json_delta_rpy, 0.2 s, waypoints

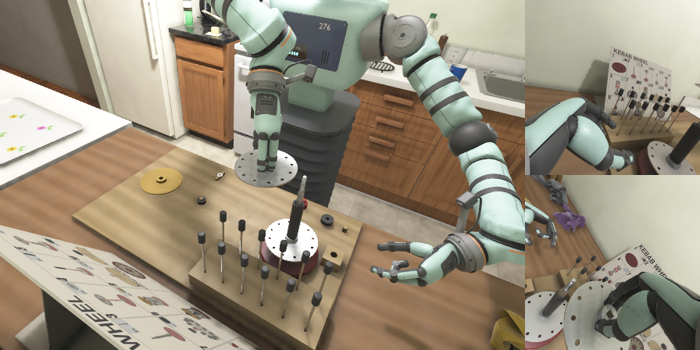R 543 119 250, -3 4 -100, 91 41 -1, 21, tips 13 22 105, 18 54 105, 3 56 105. L 542 354 134, -2 -90 -43, -100 1 1, 25, tips 13 -13 105, 13 -65 106, 5 -36 62. Base. Camera 914 286 541, -71 -34 -62, -48 87 7

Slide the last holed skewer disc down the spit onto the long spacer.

{"right": {"position": {"x": -4.5, "y": 15.1, "z": 0.4}, "rotation": {"roll": -0.6, "pitch": -0.5, "yaw": -0.2}, "grip": 0.08, "thumb": {"thumb_x": 0.5, "thumb_y": 8.3, "thumb_z": -2.0}, "index": {"index_x": -0.4, "index_y": -4.4, "index_z": -1.1}, "middle": {"middle_x": 0.5, "middle_y": -4.3, "middle_z": -1.8}}, "left": {"position": {"x": 0.2, "y": -0.7, "z": 0.2}, "grip": 0.32, "thumb": {"thumb_x": 0.1, "thumb_y": 0.1, "thumb_z": 0.0}, "index": {"index_x": 0.0, "index_y": 0.7, "index_z": 0.0}, "middle": {"middle_x": 0.0, "middle_y": -0.5, "middle_z": -0.5}}, "base": {"forward": 0.0, "left": -0.1, "turn_left": 0.0}}
